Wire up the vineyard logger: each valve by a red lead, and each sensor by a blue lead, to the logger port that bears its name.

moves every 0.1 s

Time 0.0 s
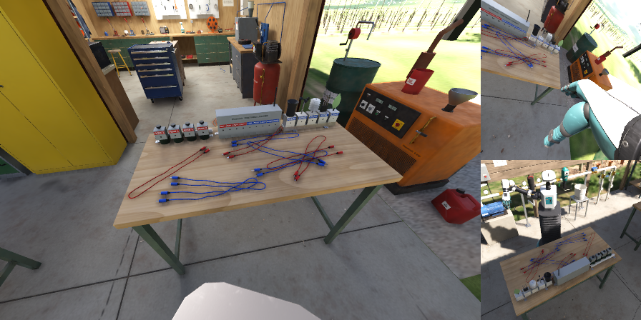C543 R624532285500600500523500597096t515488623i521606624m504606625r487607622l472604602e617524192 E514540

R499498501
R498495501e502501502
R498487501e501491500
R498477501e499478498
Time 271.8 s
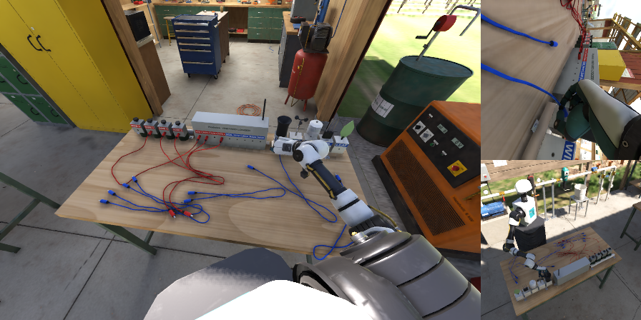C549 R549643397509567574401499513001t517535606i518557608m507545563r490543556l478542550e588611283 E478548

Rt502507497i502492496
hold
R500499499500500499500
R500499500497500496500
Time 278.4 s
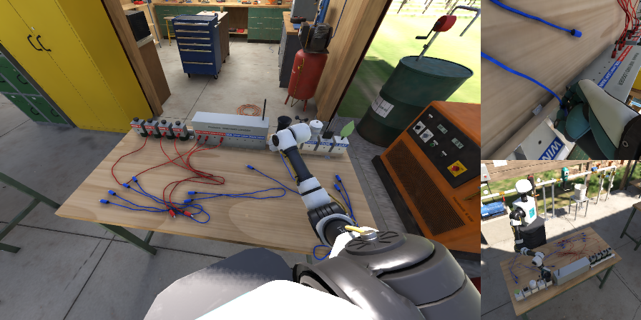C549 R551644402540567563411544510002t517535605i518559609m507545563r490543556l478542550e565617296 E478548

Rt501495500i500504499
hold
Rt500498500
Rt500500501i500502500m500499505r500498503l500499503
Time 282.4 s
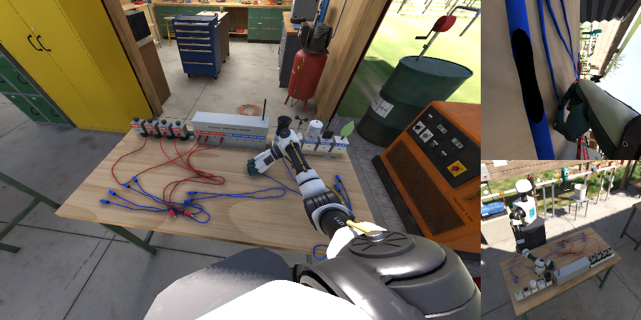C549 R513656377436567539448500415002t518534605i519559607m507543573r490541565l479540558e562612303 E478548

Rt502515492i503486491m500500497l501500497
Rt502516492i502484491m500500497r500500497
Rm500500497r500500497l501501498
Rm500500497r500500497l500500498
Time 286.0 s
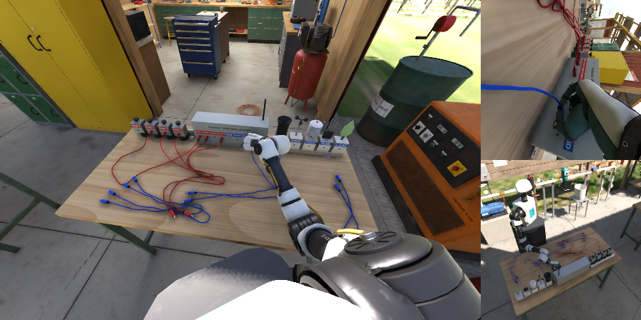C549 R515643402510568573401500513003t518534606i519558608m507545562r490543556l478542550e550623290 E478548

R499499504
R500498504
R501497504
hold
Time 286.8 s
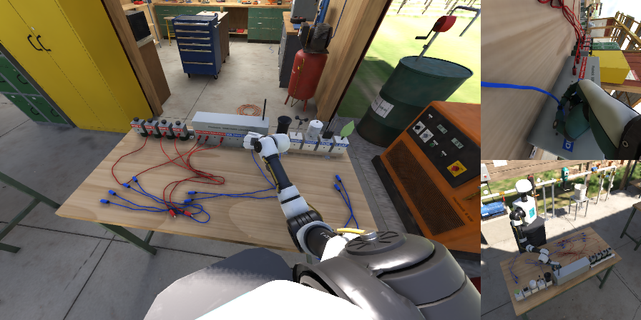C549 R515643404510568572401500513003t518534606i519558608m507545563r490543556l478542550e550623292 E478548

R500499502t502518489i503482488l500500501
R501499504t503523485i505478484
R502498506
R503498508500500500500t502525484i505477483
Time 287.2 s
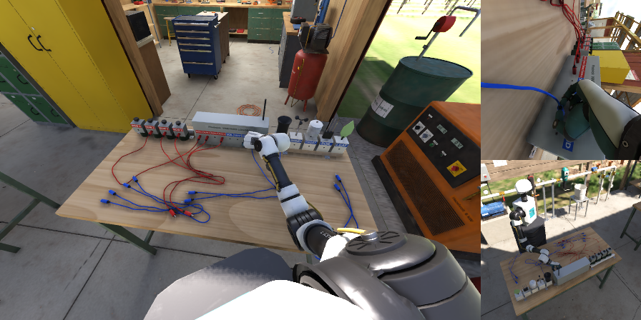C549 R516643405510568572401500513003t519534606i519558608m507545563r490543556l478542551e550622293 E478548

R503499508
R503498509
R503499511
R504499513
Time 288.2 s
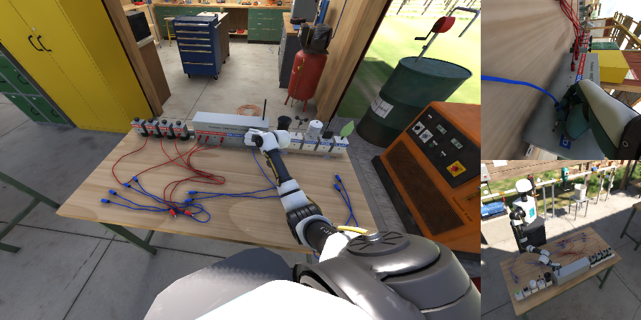C549 R516642409509568573401500513001t516535606i518558607m507545563r490543556l478542551e550620297 E478548

R503503506
R503503508
hold
R503503507
R501501502t503523484i505477484
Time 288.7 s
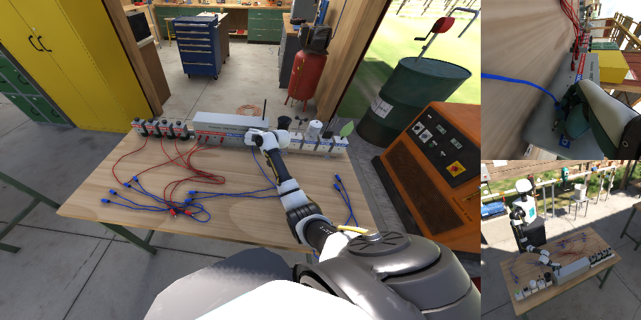C549 R517642410509568573401500513001t517536606i518558607m507545563r490543556l478542551e550620298 E478548

R499499497
R499499496
R499499496t503518488i504482488
Rt501507496i501493496
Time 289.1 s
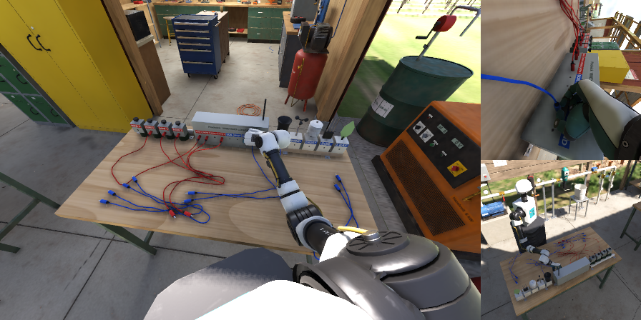C549 R516641408510568573401500513001t517536607i518558608m507545563r490543556l478542551e549620295 E478548

Rt500499500i500501500
Rt500497500i500503500
Rt500494500i499506500
Ri499506500m500499505r500498504l501498502
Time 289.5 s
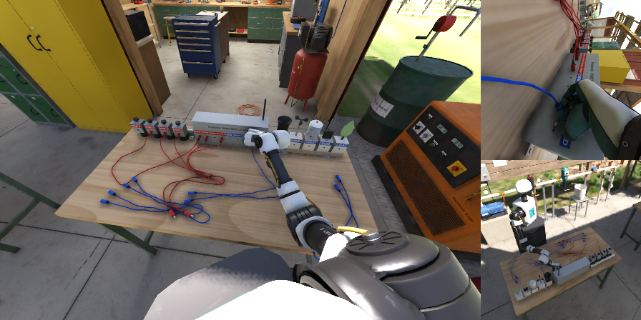C549 R516642408510568572401500513005t517533607i518561608m507545563r490543556l478542551e549621295 E478548

R499498499m500498507l500499503
Rm500498507r500498507l501498506
R499496498m500500506
R498488490i500499500m500500504r500500504l500500503
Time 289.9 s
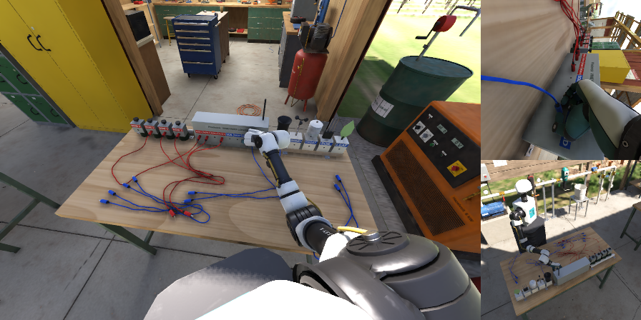C549 R516642408510568572401500513009t517530607i517565608m507543571r490541562l479539557e549621295 E478548

R497478480m500500503r500500502l500500502
R495470470r500500502l500500502
R495469467r500500502
R496479476
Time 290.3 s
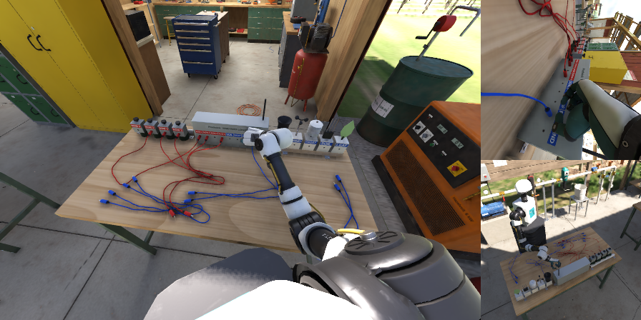C549 R515632398510568572401500513009t517529607i518564608m507543574r490541565l478539559e551623290 E478548

R498490489
hold
hold
hold
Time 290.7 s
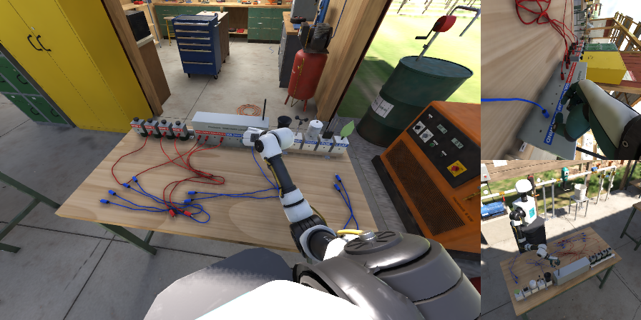C549 R514630396510568572401500513009t517529607i518564608m507543574r490541566l478539559e552624289 E478548

hold
B500500497
B498500487
B497501472
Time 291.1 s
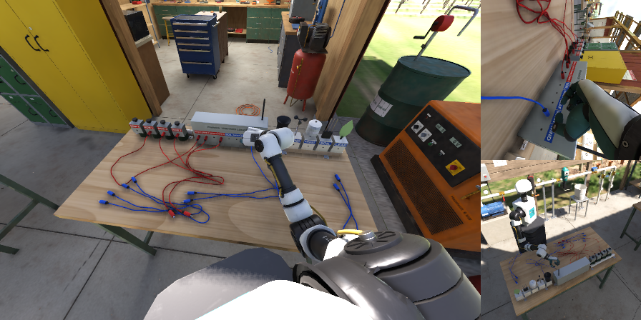C549 R514630396510568572401500513009t517529607i518564608m507543574r490541566l478539559e552624289 E478548

B495502457
B493502444
B492502434
B492502428
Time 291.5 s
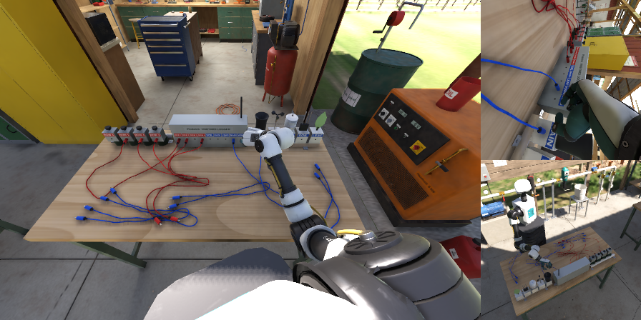C549 R514630396510568572401500513009t517529607i518564608m507543574r490541566l478539559e552624289 E478548

B491503424
B491503423
B491503426
R499498498 B492502433
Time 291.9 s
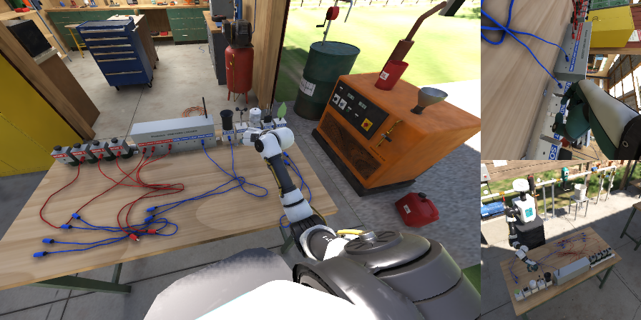C549 R514630396510568572401500513009t517529607i518564608m507543574r490541566l478539559e552624289 E478548

B493502442
B495501454
B496501469
B498500484
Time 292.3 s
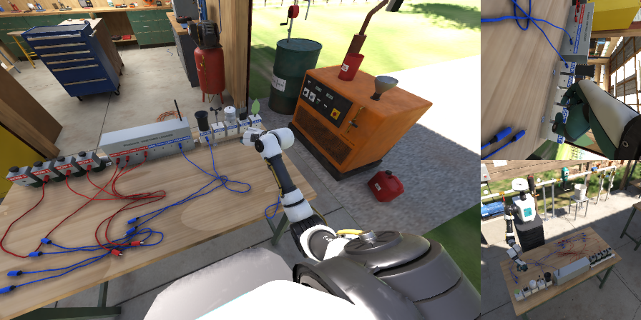C549 R514630396510568572401500513009t517529607i518564608m507543574r490541566l478539559e552624289 E478548

hold
hold
hold
hold
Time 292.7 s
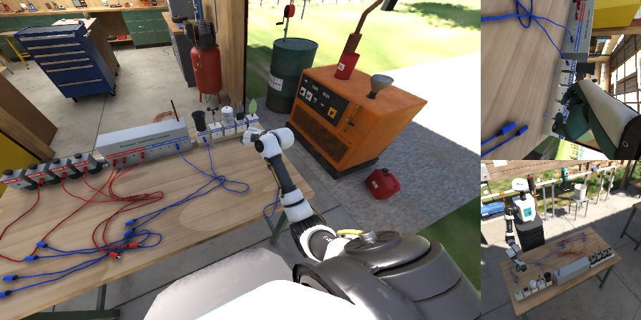C549 R514631396510568572401500513009t517529607i518564608m507543574r490541566l478539559e552624289 E478548

hold
R508502495500496500500i500501500
R517506492500490500500
R527509490501483500500
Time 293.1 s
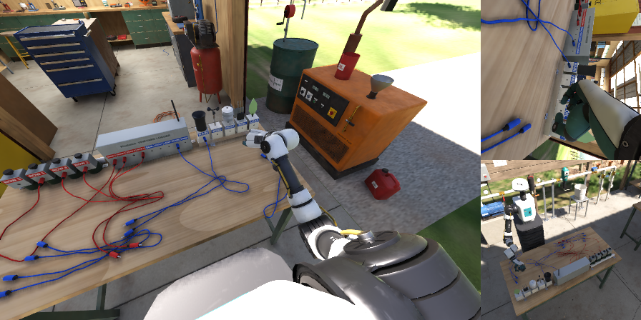C549 R518632394504568573400500505009t517529607i518565608m507543574r490541566l478539559e559623288 E478548

R529510489501479500500
R529511489501476500500
R527510490500474500500
R526508492500471500500
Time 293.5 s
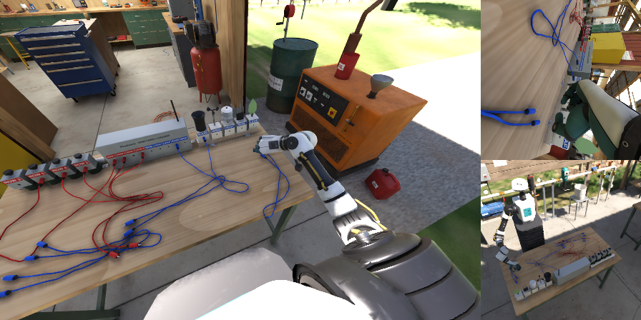C549 R528637391481568571403501474009t517529607i518565608m507543574r490541566l478539559e580613289 E478548

R524509493500470500500
R521510495500470501500
R516513497500472501500
R509516501500478501500
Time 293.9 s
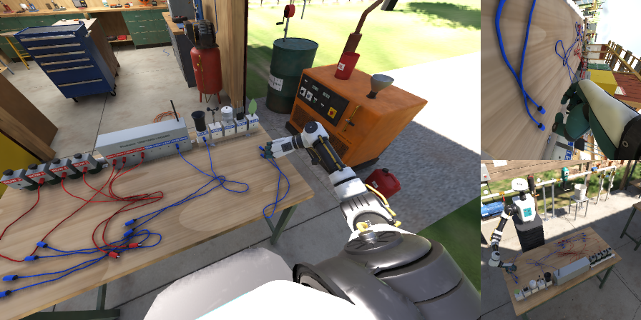C549 R535642389456567560420500440009t517529607i518565608m507543574r490541566l478539559e584605297 E478548

R501518504500486501500
R496513503500493500500
hold
hold
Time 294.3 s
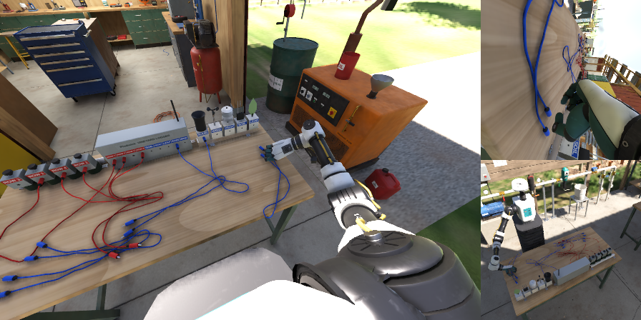C549 R535646390450567555426500433009t517529607i518565608m507543574r490541566l478539559e577605303 E478548

hold
hold
hold
R495504504
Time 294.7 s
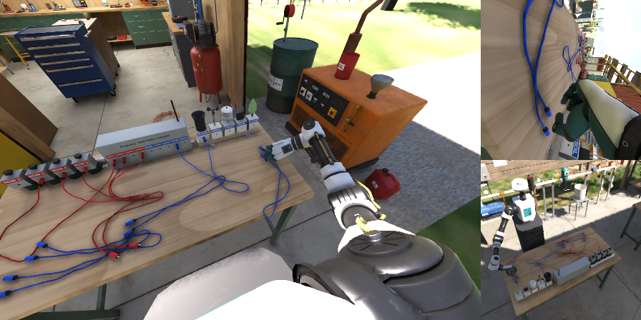C549 R535646390450567555426500433009t517529607i518565608m507543574r490541566l478539559e577605303 E478548

R491510508500499500500
R488513511
R489513511500499500500
R492513508
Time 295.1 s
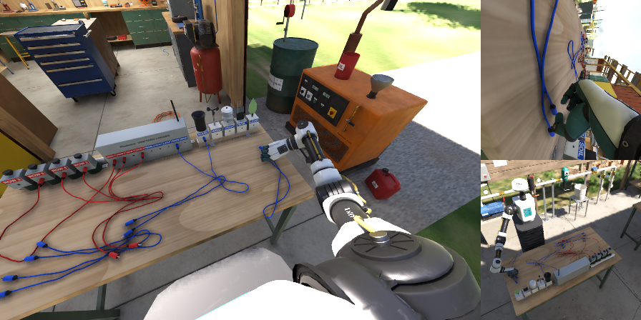C549 R531652395449567554427500432009t517529607i518565608m507543574r490541566l478539559e569604308 E478548

R495513504
R498510500
R499506499
hold
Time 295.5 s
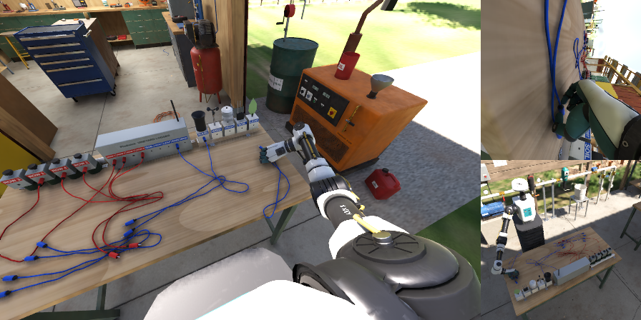C549 R530656395449567554427500432009t517529607i518565608m507543574r490541566l478539559e565604311 E478548

R499500499
hold
Rt501505500i501494500
hold
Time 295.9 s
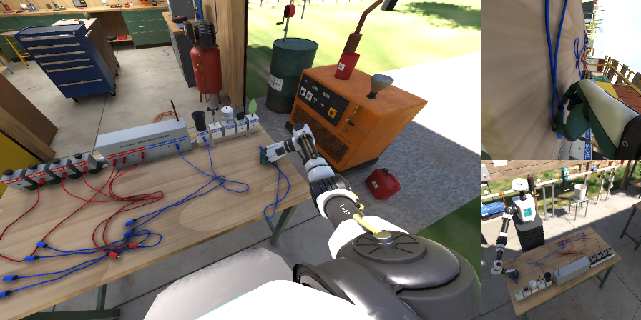C549 R530656396449567555427500432006t517531607i518562608m507543574r490541566l478539559e565603311 E478548

hold
R500499498t500502500i500494500
Rt500500499i500497498
Rt501507496i502490495m500500498r500500498l501500498
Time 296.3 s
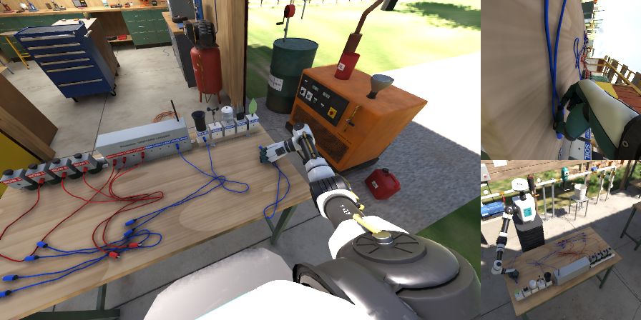C549 R530656396449567554427500432003t517533607i518559608m507543574r490541566l478539559e565603311 E478548

Rt502515491i503485490m500500497r500500497
Ri503485491m500500497l501500497
Rt502516491i503483490m500500497r500500497
Rm500500497r500500497l500500498
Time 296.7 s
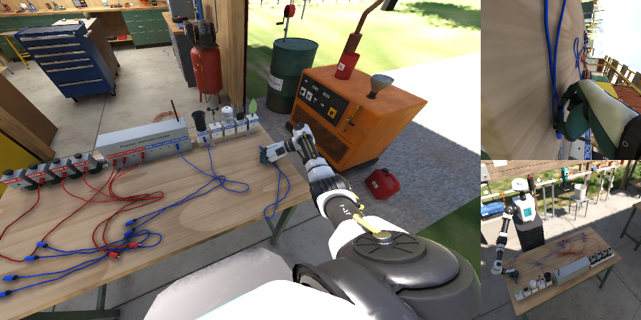C549 R530656396449567554427500432002t517534606i519558608m507543570r490541562l479539556e565603311 E478548

Rt502516491m500500497l500500498
R499498499t502517490m500500497r500500497l500500498
R499495499
R499491498m500500497r500501497l500501498
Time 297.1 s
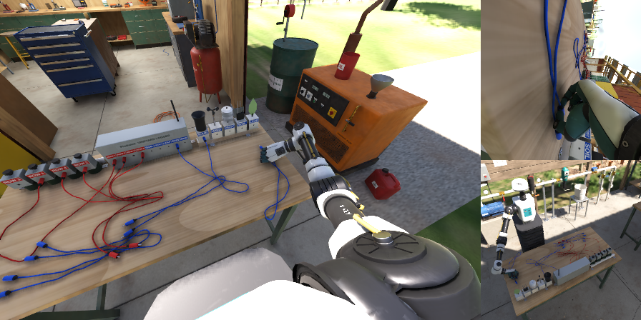C549 R530656396449567554427500432002t517534606i518558608m507543566r491541559l479539554e565603311 E478548

R500484498t502513493i503486492m500500497l500501498
R500476498t501509496i502490495m500500497r499501498l500501498
R500469499t501508496i502491495m500501498r499501498l500501498
R499463499
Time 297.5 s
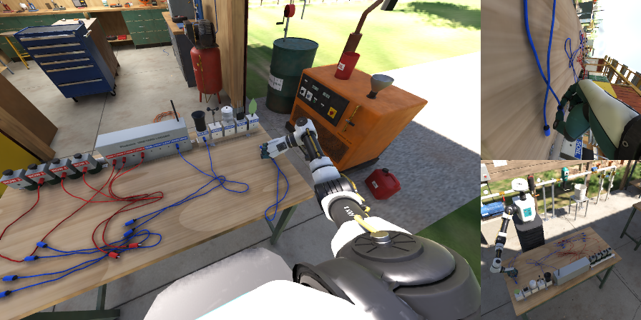C549 R530647396450567555427500432002t518534607i519558609m507544563r490542556l478541551e568604309 E478548

R499469498m500502499r500501499l500501499
R499481498
R499493498
hold
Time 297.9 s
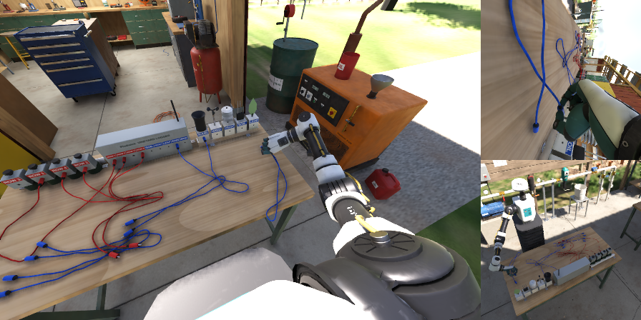C549 R530641395450567554427500432003t518534607i519558609m507545562r490542556l478542551e571603309 E478548

hold
hold
B500502503
B501509514
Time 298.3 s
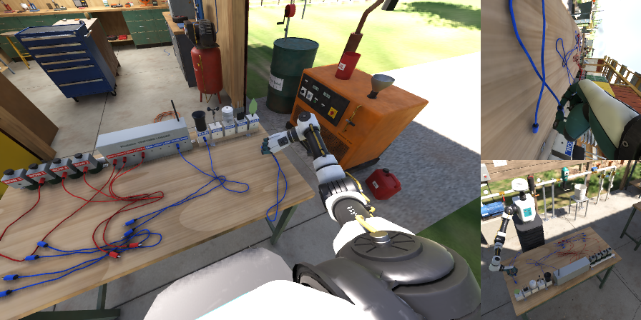C549 R530641395449567554427500432003t518534607i519558609m507545562r490542556l478542551e571603309 E478548

B502521532
B502533550
B502540561
B503542563
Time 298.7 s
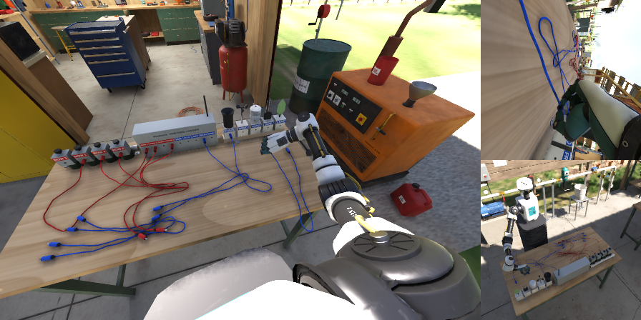C549 R529641395449567554427500432003t518534607i519558609m507545562r490542556l478542551e574603307 E478548

B503539559
B502532548
B501520532
hold
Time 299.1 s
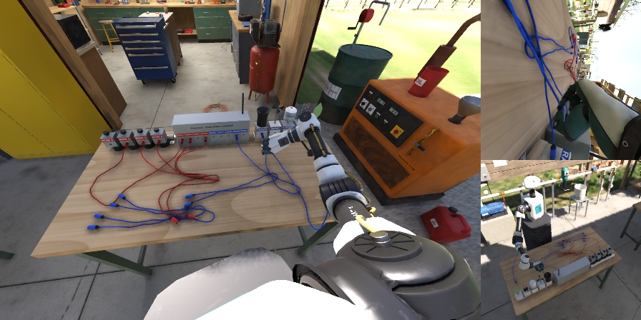C549 R532641396450567555427500432003t518534607i519558609m507545562r490542556l478542551e575603309 E478548

hold
Rr500501500
hold
hold
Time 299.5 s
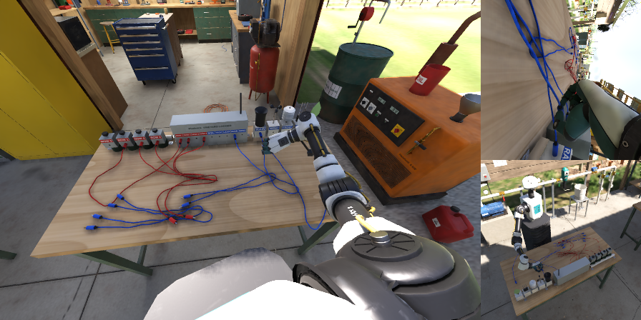C549 R530641395449567554427499432003t518534607i519558609m507545562r490543556l478542551e570602309 E478548

hold
hold
hold
hold
